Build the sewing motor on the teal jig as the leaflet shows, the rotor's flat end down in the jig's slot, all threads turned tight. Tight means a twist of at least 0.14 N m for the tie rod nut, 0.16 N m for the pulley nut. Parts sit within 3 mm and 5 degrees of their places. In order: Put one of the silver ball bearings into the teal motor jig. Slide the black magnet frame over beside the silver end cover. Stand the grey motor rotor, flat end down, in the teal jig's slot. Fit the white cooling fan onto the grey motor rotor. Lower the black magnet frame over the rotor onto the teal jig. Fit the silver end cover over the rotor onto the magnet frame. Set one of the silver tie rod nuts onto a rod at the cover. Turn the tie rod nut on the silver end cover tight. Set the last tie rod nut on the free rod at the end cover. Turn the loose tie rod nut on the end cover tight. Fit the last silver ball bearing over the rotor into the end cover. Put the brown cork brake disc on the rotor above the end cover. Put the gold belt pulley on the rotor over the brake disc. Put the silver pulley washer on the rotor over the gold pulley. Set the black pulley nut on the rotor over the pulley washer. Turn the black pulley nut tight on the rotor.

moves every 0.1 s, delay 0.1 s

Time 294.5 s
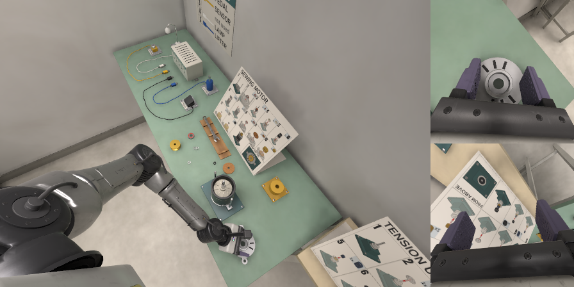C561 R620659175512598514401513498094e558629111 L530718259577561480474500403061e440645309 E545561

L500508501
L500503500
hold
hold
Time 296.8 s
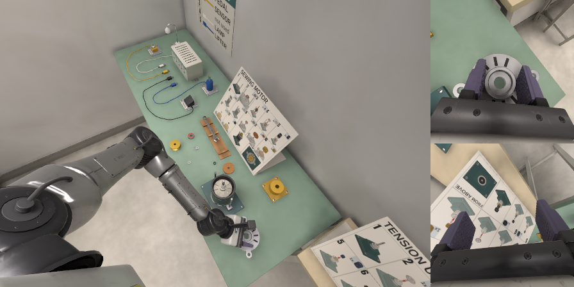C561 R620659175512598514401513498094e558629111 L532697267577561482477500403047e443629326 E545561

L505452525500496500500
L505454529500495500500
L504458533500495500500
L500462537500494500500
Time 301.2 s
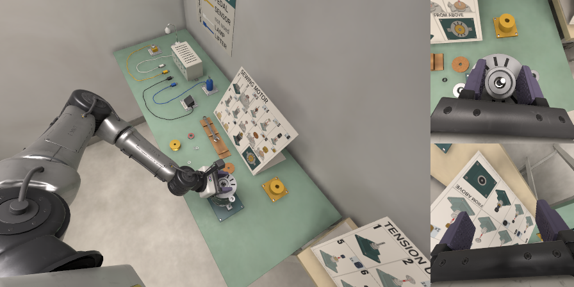C561 R620659175512598514401513498094e558629111 L510678308578560517521500402047e411611334 E545561

L500507500
L500506500
L500505500
L500504500
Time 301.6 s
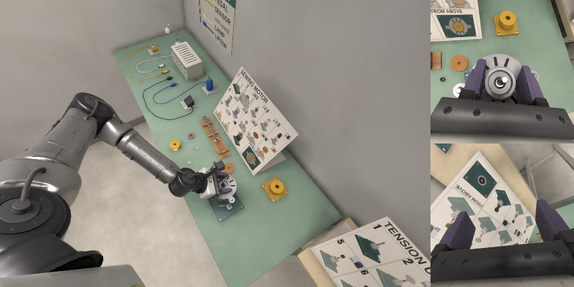C561 R620659175512598514401513498094e558629111 L510682308578560517521500402047e411613333 E545561

hold
hold
L500500500500500500510
L500500500500500500508
hold
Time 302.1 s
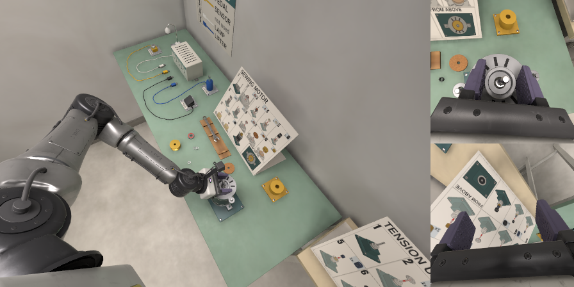C561 R620659175512598514401513498094e558629111 L510682308578560517521500402047e411613333 E545561

hold
hold
hold
L500499500
L500493500e502493504
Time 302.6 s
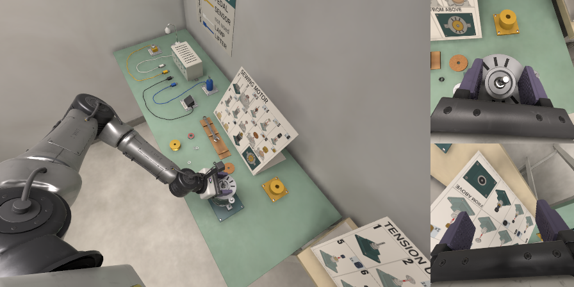C561 R620659175512598514401513498094e558629111 L510682308578560517521500402055e411613333 E545561

L500485500e500489506
L500475501
L499469500
L500465500
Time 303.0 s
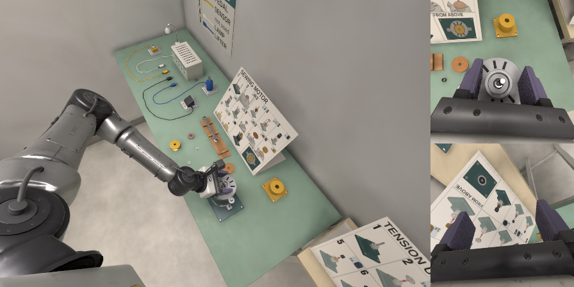C561 R620659175512598514401513498094e558629111 L510674308578560517522500402055e410607336 E545561

L500467500
L500480500
L500493500
hold
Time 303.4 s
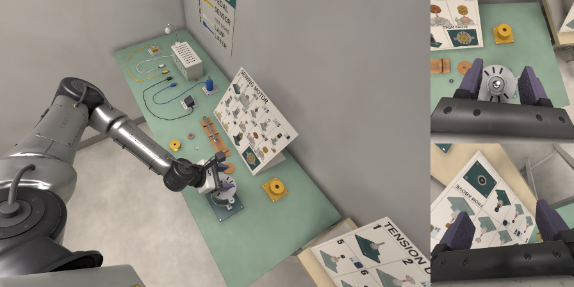C561 R620659175512598514401513498094e558629111 L509664308578561517521500402055e409602337 E545561

hold
L495501506499493503472
L490502512498486506500
L485503517497479509500
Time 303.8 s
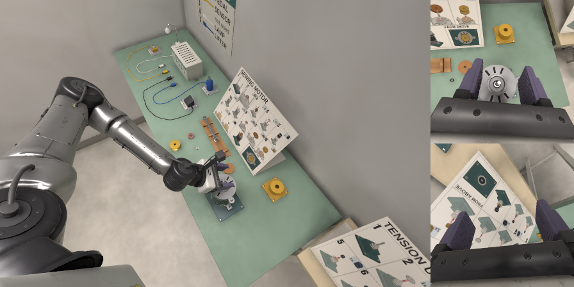C561 R620659175512598514401513498094e558629111 L508664310574563522528500404055e409602337 E545561

L482506520495475510500
L480511521494472510500
L479516521493471510500
L478521521492471510500
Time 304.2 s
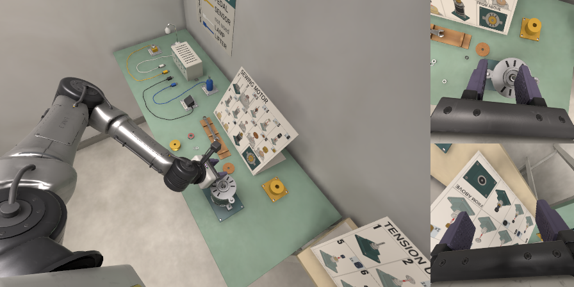C561 R620659175512598514401513498094e558629111 L500667318552575541562499421034e410604337 E545561

L477524521491471509500
L477527521490470508500
L477531520489469507500e505505499
L477535520487468505500
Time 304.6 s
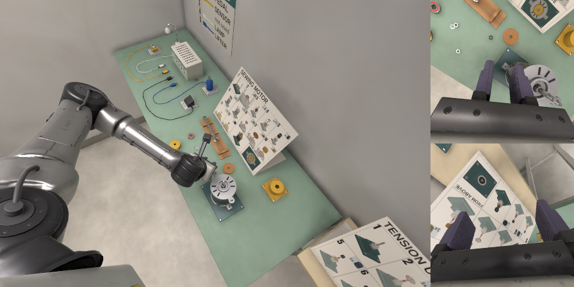C561 R620659175512598514401513498094e558629111 L490678327522586546590500456027e411607336 E545561

L476538520487468504500
L476539520486468502500
L477540520486467500500
L478540520486467498500
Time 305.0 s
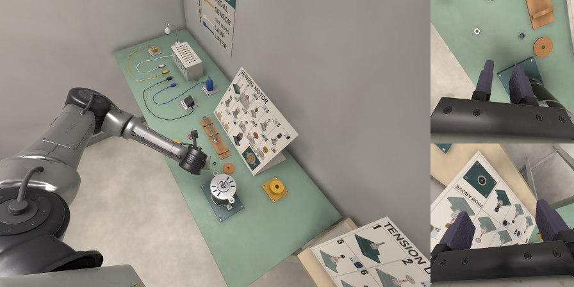C561 R620659175512598514401513498094e558629111 L480695336499595532600500503027e411611334 E545561

L478541519486467497500
L479541519487466495500
L480539519488467493500
L484532516490473493500
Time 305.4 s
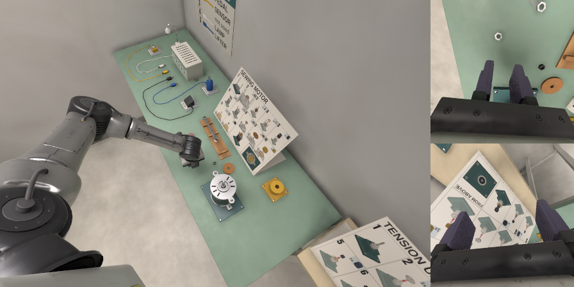C561 R620659175512598514401513498094e558629111 L471713344494599509586500552027e410616331 E545561

L488523513493480495500
L494513507497489497500
hold
L500500500
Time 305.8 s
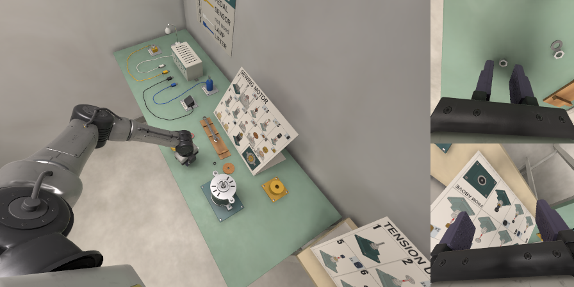C561 R620659175512598514401513498094e558629111 L466722349500600500570500571027e411619329 E545561

hold
hold
hold
L501506500
L502512501
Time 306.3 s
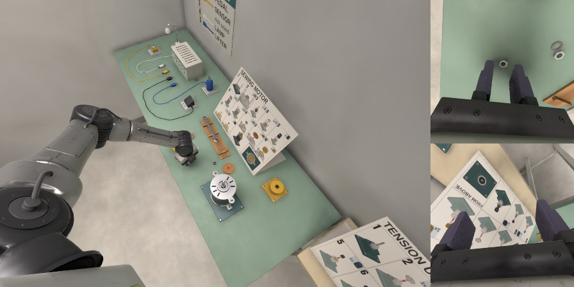C561 R620659175512598514401513498094e558629111 L467722349500600500570500571027e411620329 E545561

L502513500
L500510500
L499508500
L499506500
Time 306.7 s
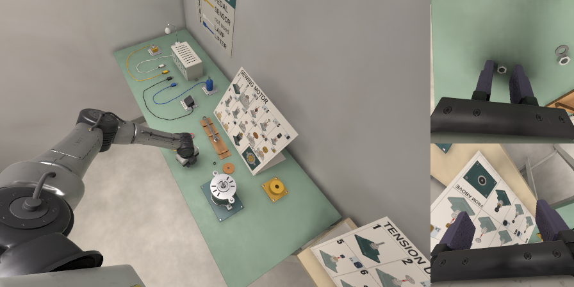C561 R620659175512598514401513498094e558629111 L467727349500600500571500571027e414623328 E545561

hold
hold
L501500500500500500473
hold
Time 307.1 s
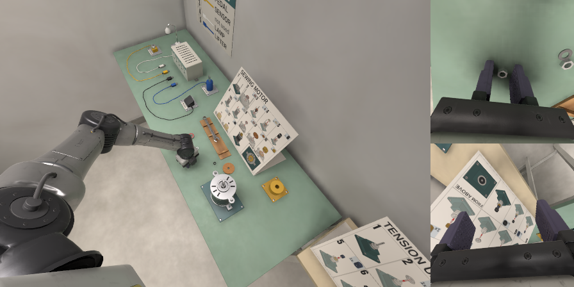C561 R620659175512598514401513498094e558629111 L467728349500600500571500571027e414623327 E545561

hold
hold
hold
hold
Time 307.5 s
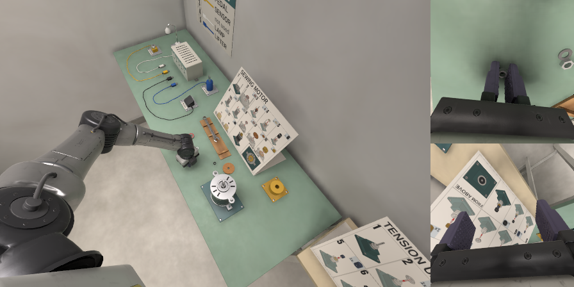C561 R620659175512598514401513498094e558629111 L467728349500600500571500571012e414623327 E545561

hold
hold
L502487497500491500500
L506474494500481500500
L510468492500470500500
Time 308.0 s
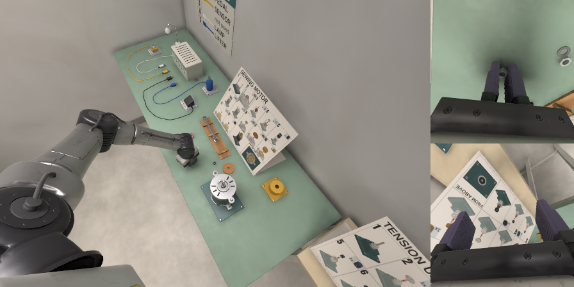C561 R620659175512598514401513498094e558629111 L468722348500600500560500580012e411621328 E545561

L514467488500460500500e490489505
L515468486500455500500
L516470486500455500500
L515472486500455500500
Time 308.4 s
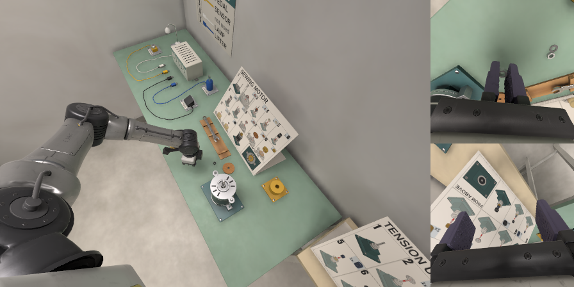C561 R620659175512598514401513498094e558629111 L475708342500600500502500600012e408617329 E545561

L516472486500454500500
L515472486500453500500
L515472486500454499500
L516472486500454499500
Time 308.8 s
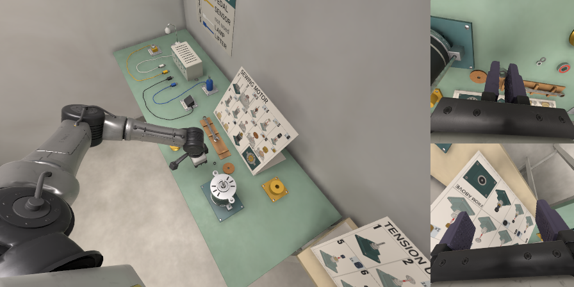C561 R620659175512598514401513498094e558629111 L481696336500600500438500579012e406617329 E545561

L516472486500454500500e504502500
L516473486500454500500
L516473487500455500500
L515477486499454500500
